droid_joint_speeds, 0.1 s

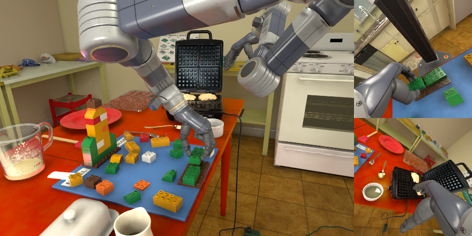R joints -19 42 66 119 -12 -111 -57, 417 -344 240, 0 0 -100, 100 0 0, 96, tips 15 -12 123, 21 106 124, 4 106 125, -13 107 122, -28 104 102. L joints 17 73 -115 71 119 -73 -115, 359 47 58, 0 1 -100, 94 35 0, 25, tips 16 -27 124, 24 -67 125, 7 -68 125, -10 -42 56, -22 -41 51. Torso joints 626. Base. Camera -2 584 414, 58 -73 -35, -79 -62 -2

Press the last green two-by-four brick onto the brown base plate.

[0.00, 0.00, 0.00, 0.00, 0.00, 0.00, 0.00, 0.00, 0.000, 0.000, 0.000, 0.000, 0.000, 0.000, 0.000, 0.000, 0.000, 0.000, 0.000, 0.000, 0.000, 0.000, 0.000, 0.00, -0.04, -0.01, -0.02, -0.03, 0.02, -0.02, 0.89, 0.000, 0.000, 0.000, 0.000, 0.000, 0.000, 0.000, 0.000, 0.000, 0.000, 0.000, 0.000, 0.000, 0.000, 0.000, 0.000, 0.000, 0.000, 0.00]
